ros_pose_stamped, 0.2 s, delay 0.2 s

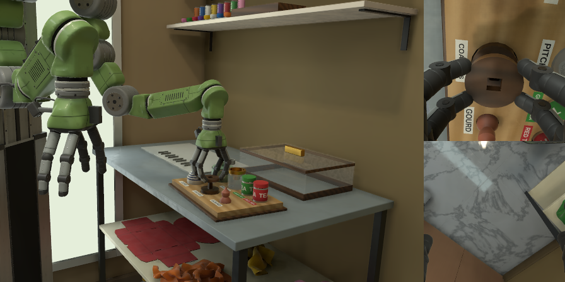R 323 -373 209, 0 0 -100, 0 100 0, 126, tips 18 -74 147, 18 74 147, -18 74 147, -18 -74 147. L 480 159 76, 0 0 -100, 73 68 0, 41, tips 19 28 147, 18 -29 146, -18 -29 146, -18 29 146. Base. Camera 706 -1048 429, -18 96 -19, 98 19 3
right_pose: {position: {x: 0.3229, y: -0.3732, z: 0.2091}, orientation: {x: 0.000, y: -1.000, z: -0.001, w: 0.001}}
right_gripper: {position: 0.1261}
right_thumb: {thumb_x: 0.0184, thumb_y: -0.0738, thumb_z: 0.1467}
right_index: {index_x: 0.0184, index_y: 0.0737, index_z: 0.1467}
right_middle: {middle_x: -0.0184, middle_y: 0.0737, middle_z: 0.1467}
right_ring: {ring_x: -0.0184, ring_y: -0.0737, ring_z: 0.1467}
left_pose: {position: {x: 0.4801, y: 0.1594, z: 0.0762}, orientation: {x: -0.400, y: -0.917, z: -0.001, w: 0.000}}
left_gripper: {position: 0.0411}
left_thumb: {thumb_x: 0.0190, thumb_y: 0.0281, thumb_z: 0.1466}
left_index: {index_x: 0.0184, index_y: -0.0289, index_z: 0.1464}
left_middle: {middle_x: -0.0184, middle_y: -0.0288, middle_z: 0.1462}
left_ring: {ring_x: -0.0184, ring_y: 0.0288, ring_z: 0.1462}
base: {forward: 0.0000, left: 0.0000, turn_left: 0.000}

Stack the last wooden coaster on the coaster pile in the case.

right_pose: {position: {x: 0.3231, y: -0.3733, z: 0.2090}, orientation: {x: 0.000, y: -1.000, z: -0.001, w: 0.001}}
left_pose: {position: {x: 0.4812, y: 0.1596, z: 0.0712}, orientation: {x: -0.404, y: -0.915, z: -0.001, w: 0.001}}
left_gripper: {position: 0.0262}
left_thumb: {thumb_x: 0.0188, thumb_y: 0.0194, thumb_z: 0.1446}
left_index: {index_x: 0.0184, index_y: -0.0162, index_z: 0.1436}
left_middle: {middle_x: -0.0184, middle_y: -0.0170, middle_z: 0.1432}
left_ring: {ring_x: -0.0184, ring_y: 0.0162, ring_z: 0.1435}
base: {forward: 0.0001, left: 0.0000, turn_left: 0.000}
